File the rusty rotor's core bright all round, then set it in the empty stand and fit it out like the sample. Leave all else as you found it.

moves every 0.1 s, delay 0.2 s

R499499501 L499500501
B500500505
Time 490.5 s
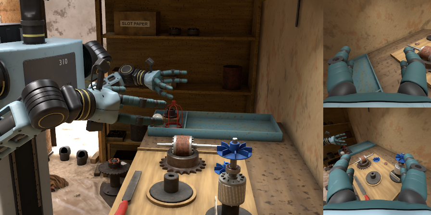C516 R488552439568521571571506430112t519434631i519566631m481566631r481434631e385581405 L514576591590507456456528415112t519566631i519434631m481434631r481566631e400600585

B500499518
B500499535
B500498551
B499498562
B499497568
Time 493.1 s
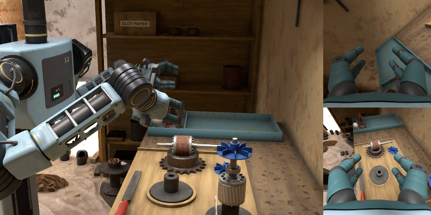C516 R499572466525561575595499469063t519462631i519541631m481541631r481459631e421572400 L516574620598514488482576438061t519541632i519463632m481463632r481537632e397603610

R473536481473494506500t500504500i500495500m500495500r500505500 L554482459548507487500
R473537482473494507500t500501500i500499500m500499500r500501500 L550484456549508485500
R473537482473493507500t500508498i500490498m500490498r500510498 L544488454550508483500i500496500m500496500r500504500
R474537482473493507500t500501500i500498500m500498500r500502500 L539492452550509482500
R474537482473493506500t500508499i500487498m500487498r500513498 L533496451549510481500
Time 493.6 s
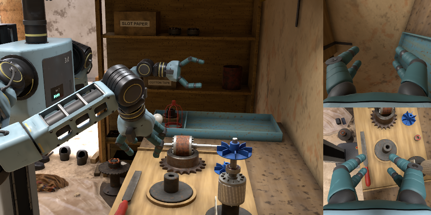C516 R487589457513588546598497479047t519469631i519532631m481532631r481468631e418567397 L541567603599505485496600504079t519548631i519453631m481453631r481547631e419599622

R475538483474494506500t500497500i500502500m500502500r500498500 L528500451549511481500
R478538485477495506500t500498500 L522504451548512480500
R482538488482496505500 L518508450548514479500
R488535492487497503500 L513512450546515477500
R492531495492498502500 L508515450545517476500
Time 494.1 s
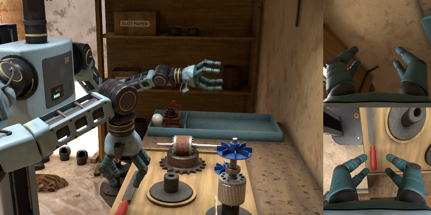C516 R478606449502599513599499488043t519470631i519529631m481529631r481471631e417567397 L554568582595494469527569567080t519548631i519452631m481452631r481548631e434591629

R495524498 L501518449543520474500
R497518499 L495519448541523474500
R498511500 L485520448537528474500
L476521449533533476500
L464522453529539482500
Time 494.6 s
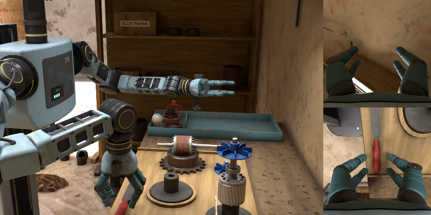C516 R476616448500600506599500490044t519470631i519530631m481530631r481470631e416570398 L554575558577490437563503577080t519548631i519452631m481452631r481548631e446581632

L454523460526544490500
R499499500 L446524474524545502500
L443524487524542512500
L448523501524534519500
L456521510524526521500
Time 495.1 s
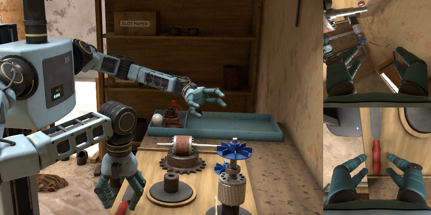C516 R476617448500600506599500490044t519470631i519530631m481530631r481470631e416570398 L535585541526513404594474522080t519548631i519452631m481452631r481548631e456566634

L466517513521518519500
L475512511516513515500
L485507507510508510500
hold
hold
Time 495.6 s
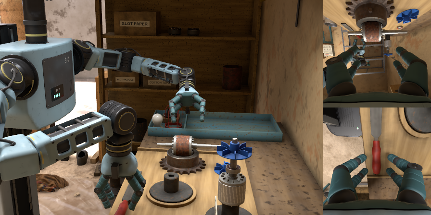C516 R476617448500600506599500490044t519470631i519530631m481530631r481470631e416570398 L520593545494541409600497492080t519548631i519452631m481452631r481548631e458560634

hold
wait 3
L498499499
R498499500 L497498499
hold
hold
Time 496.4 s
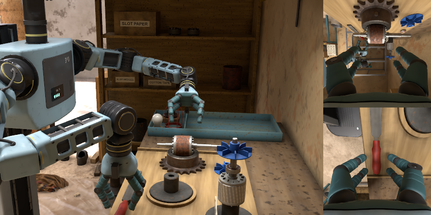C516 R476617448500600506599500490044t519470631i519530631m481530631r481470631e416570398 L520593546492542410600499490080t519548631i519452631m481452631r481548631e458560634

hold
hold
R500508501t500504500i500496500m500496500r500504500
R501517502500500499500
R500522502t500505500i500496500m500496500r500504500
R500520501t500504500i500496500m500496500r500504500
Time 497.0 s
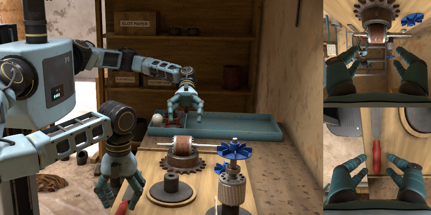C516 R476618448500600506599500490042t519471631i519529631m481529631r481471631e415570398 L519593545492542410600499490080t519548631i519452631m481452631r481548631e458560634

R499513500t500504500i500496500m500496500r500504500
Rt500504500i500496500m500496500r500504500
Rt500504500i500496500m500496500r500504500
Rt500504500i500496500m500496500r500504500
Rt500504500i500496500m500496500r500504500
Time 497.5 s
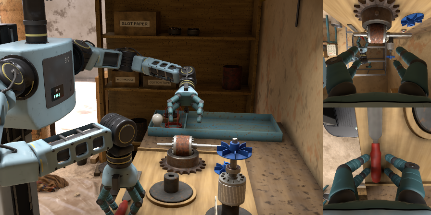C516 R476624448501600506599500490030t519478631i519523631m481523631r481477631e415572398 L519593545492542410600499490080t519548631i519452631m481452631r481548631e458560634

Rt500504500i500496500m500496500r500504500
Rt500504500i500496500m500496500r500504500
Rt500499500i500496500m500501500r500504500
Rt500501500i500500501m500499500r500501500
R499498501t500514494i500479491m500477491r500522491 L499501499
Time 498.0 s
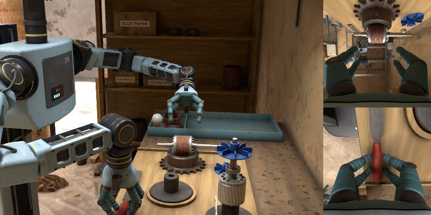C516 R476624449501600506599500490021t519482631i519519631m481520631r481481631e415572398 L519593545492542410600499490080t519548631i519452631m481452631r481548631e458560634

R499488502500501500500t500529484i500460474m500458474r500540474 L499507495
R499475504500504500500t500536476i500451458m500450458r500549458 L498515490
R498462512500514499500t500534477 L497522486
R497454521500523499500t500533478r500547460 L496526484
R496454530501532499500m500452459 L497523485
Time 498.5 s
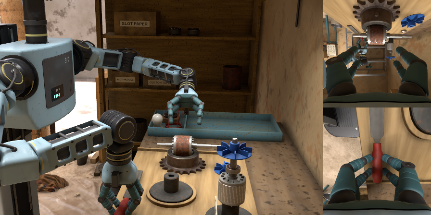C516 R476619449501600505599500487015t519485629i519516630m481518631r481484630e416571398 L519596543491542410600499490080t519548631i519452631m481452631r481548631e459562632

R495457535501536499500e532500510 L497518488
R495464540501538498500e537492510 L498510493
R494470544501539498500e542485512
R493477550501539498500e548483518 L499501499
R493482555501539498500e553482526
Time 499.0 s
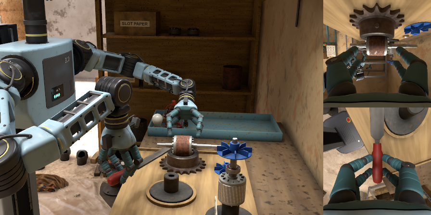C516 R474602463506600504581497442015t519485629i519516630m481518630r481484630e430569403 L519604538491542410599499490080t519548631i519452631m481452631r481548631e461565630

R493487560501539497500e557476535
R492490564501539497500e558470543
R491493570500537497500e559462554
R491496573500534498500e554454562
R491500575500528498500e546458572
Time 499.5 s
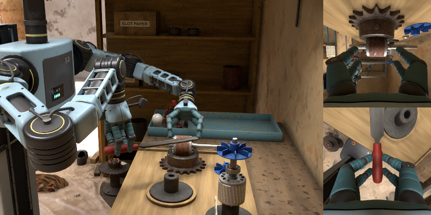C516 R472595488511599499536495407015t519485629i519516630m481518630r481484630e455558419 L519605538492542410600499490080t519548631i519452631m481452631r481548631e461565630

R491502573500523498500e535471574
R491504567500517498500e524478569
R492504558501514498500e515484560
R494504545501510498500e508489547 Le500499500
R495502533501507498500
